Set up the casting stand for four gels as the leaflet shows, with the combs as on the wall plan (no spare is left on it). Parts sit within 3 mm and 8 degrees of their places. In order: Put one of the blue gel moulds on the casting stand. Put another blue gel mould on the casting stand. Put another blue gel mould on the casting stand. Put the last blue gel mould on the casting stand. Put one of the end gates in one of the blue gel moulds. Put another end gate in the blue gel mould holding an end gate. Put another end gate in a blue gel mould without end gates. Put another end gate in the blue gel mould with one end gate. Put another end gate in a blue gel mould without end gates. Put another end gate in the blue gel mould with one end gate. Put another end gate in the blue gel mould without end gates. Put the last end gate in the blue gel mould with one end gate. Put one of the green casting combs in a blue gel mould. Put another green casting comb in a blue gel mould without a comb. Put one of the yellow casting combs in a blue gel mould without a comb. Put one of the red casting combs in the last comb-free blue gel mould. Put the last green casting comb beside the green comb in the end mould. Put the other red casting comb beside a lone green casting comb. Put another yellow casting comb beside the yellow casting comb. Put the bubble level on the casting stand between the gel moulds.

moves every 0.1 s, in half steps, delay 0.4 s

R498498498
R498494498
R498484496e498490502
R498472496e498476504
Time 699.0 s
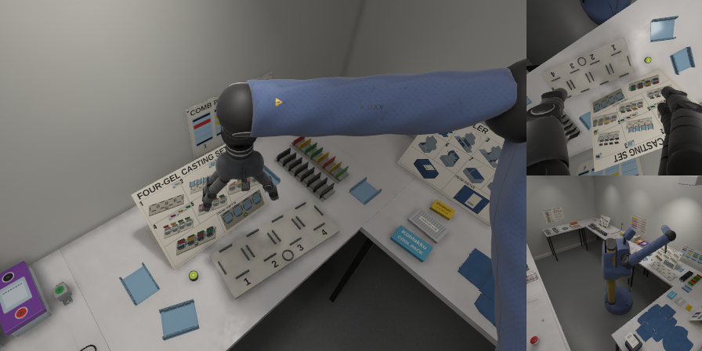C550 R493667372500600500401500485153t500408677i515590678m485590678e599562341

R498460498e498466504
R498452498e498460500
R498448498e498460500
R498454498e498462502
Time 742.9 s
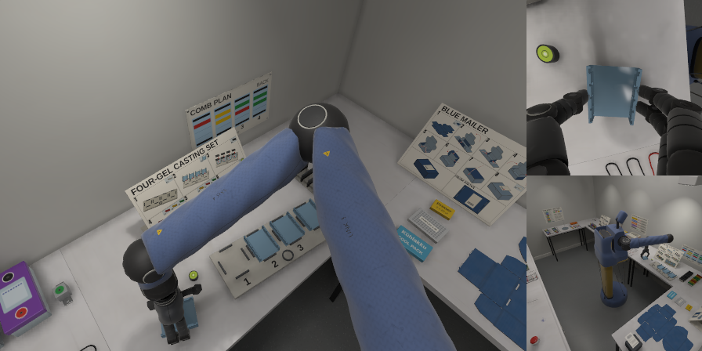C550 R451731318500600500524500403077t500447676i515547678m485547678e534599364

R566488581500562498500e598504504
R566498581500560498500e602512504
R566498581500560500500e596514498
R568498582500562500500e593512493
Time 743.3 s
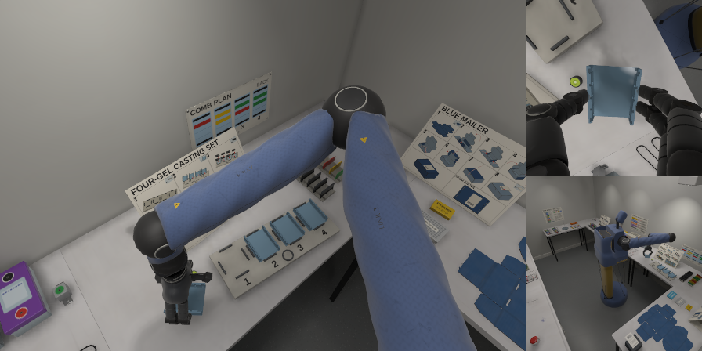C550 R460720330499600500487500401077t500447676i515547678m485547678e552592365

R568500580502560498500
R562508575502556498500
R553522562500548498500
R533538539502530500500
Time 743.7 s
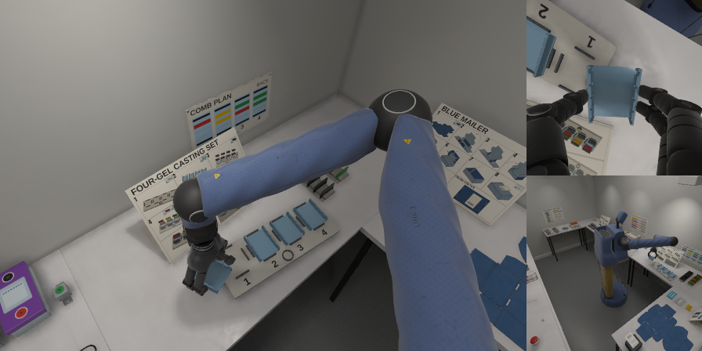C550 R475721349499600499443499418077t500447676i515547678m485547678e574594364

R513546515502512500500e504530502
R500538502e494520504
R498526496
R500512496
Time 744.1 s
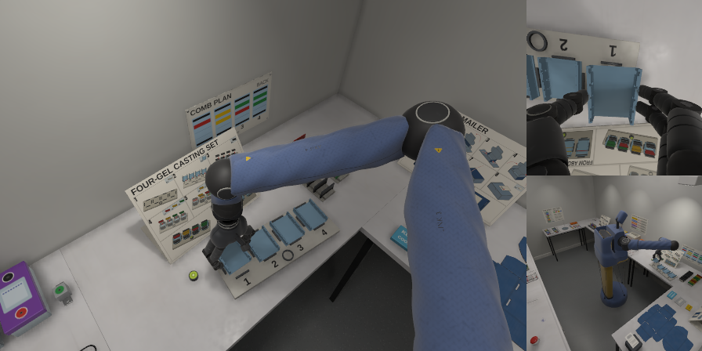C550 R487726363500600499418499443077t500447676i515547678m485547678e587600363

hold
hold
hold
hold
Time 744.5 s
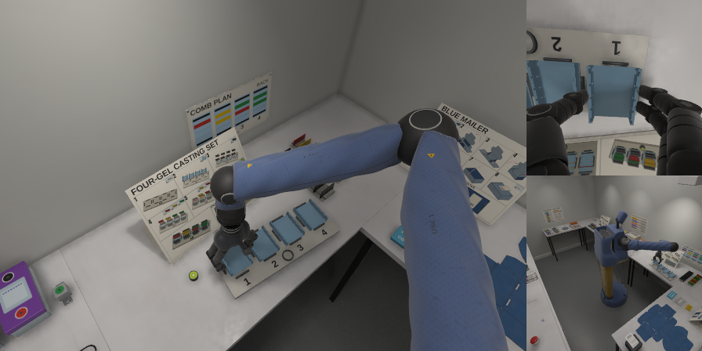C550 R488733363500600500417500444077t500447676i515547678m485547678e586603363

hold
R498496498
R496496498
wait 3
R500504496
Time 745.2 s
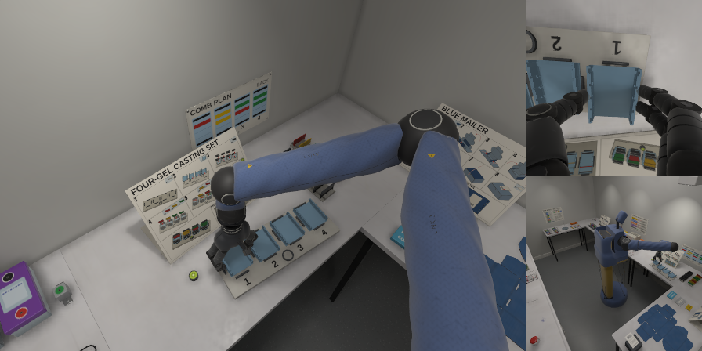C550 R488733363500600500417500444077t500447676i515547678m485547678e586603364

R500512494
R498514494
R498514496500502500500
R498514496
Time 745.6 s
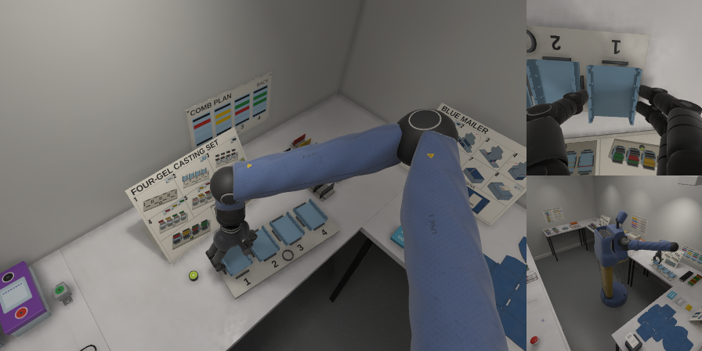C550 R487733363500600500417500444077t500447676i515547678m485547678e586603364

R500512498
R500504498
hold
hold
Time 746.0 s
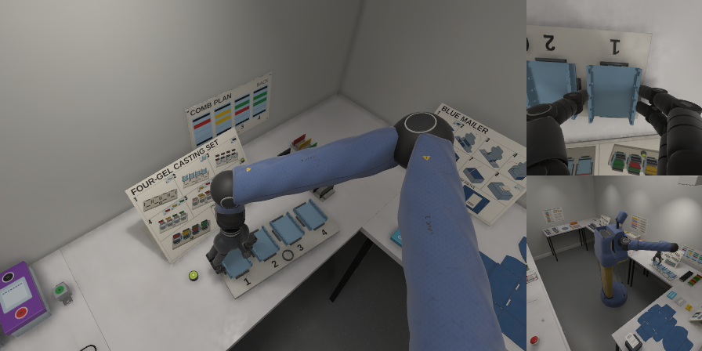C550 R487737363500600500417500444077t500447676i515547678m485547678e585606364

Rt500510499i500492499m500493499
Rt500503500i500497500m500497500
Rt500499500i500501500m500501500
Rt500498500i500502500m500502500
Rt500497500i500503500m500503500
Rt500496500i500504500m500504500
hold
Rt500501500i500505500m500505500
R498494498t500502500
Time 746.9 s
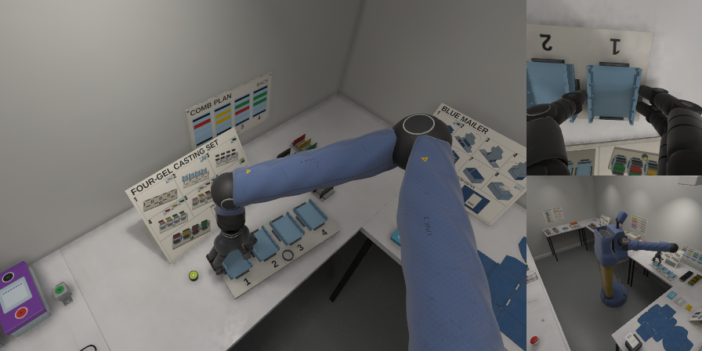C550 R487738363500600500417500444082t500444676i515549678m485549678e585606364

R498480498
R500464498m500501500
R500454496e506474496
R500452496
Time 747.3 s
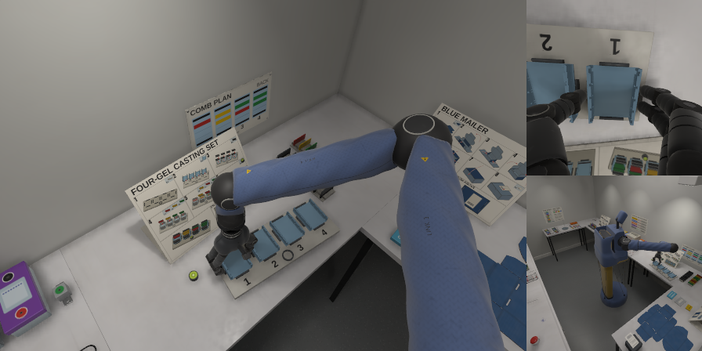C550 R487738363500600500417500444088t500443676i515554678m485554678e585606364

R498460498
R498472498
hold
R500494498
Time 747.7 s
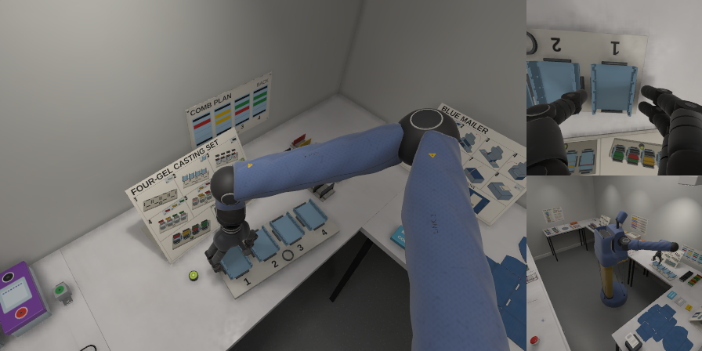C550 R487728363499600500417500444088t500444676i515554678m485554678e587601363

hold
hold
hold
B501496501
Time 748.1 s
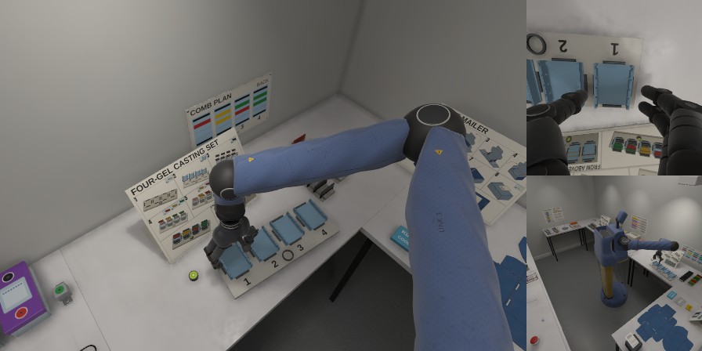C550 R487726363500600500417500444088t500444676i515554678m485554678e587599363

B503490502
B505483504
B507476505
B509469505
B510464506
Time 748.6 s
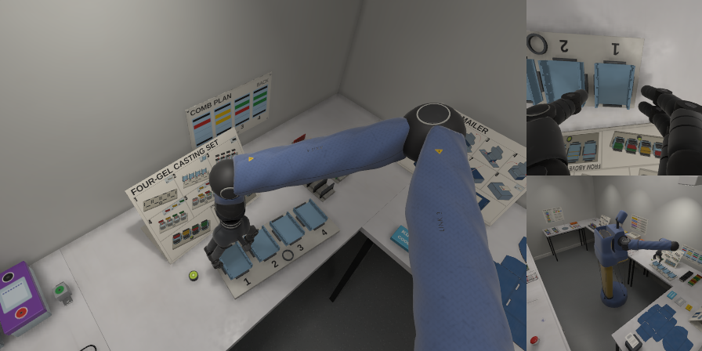C550 R488726365500600500417500444088t500444676i515554678m485554678e588599365

B512460508
B513456509
B513453508
B513453508
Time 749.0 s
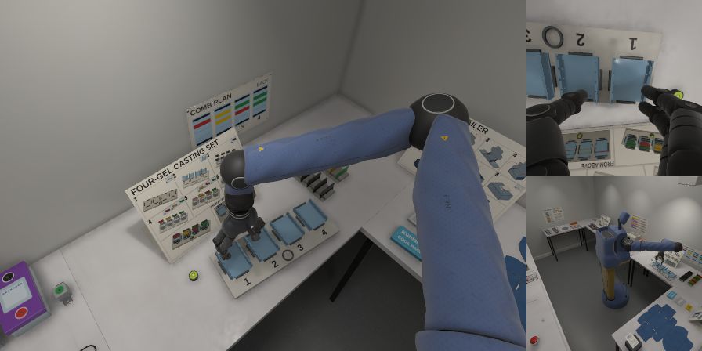C550 R496726375500600500418500443088t500444676i515554678m485554678e595599375

B514453509
B514454509
B513456508
B511459507
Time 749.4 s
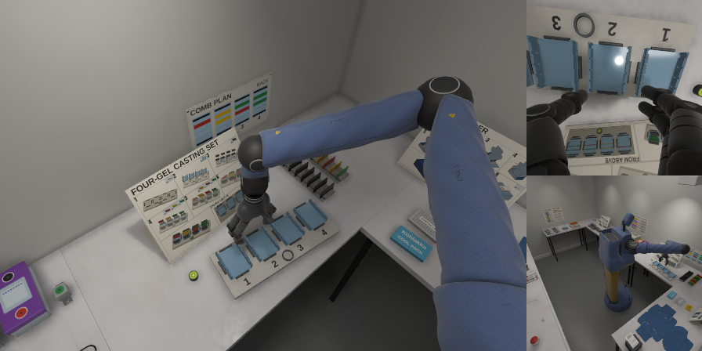C550 R505726388500600500420500441088t500444676i515554678m485554678e605599392

B510464507
B509469506
B507475504
B505482503
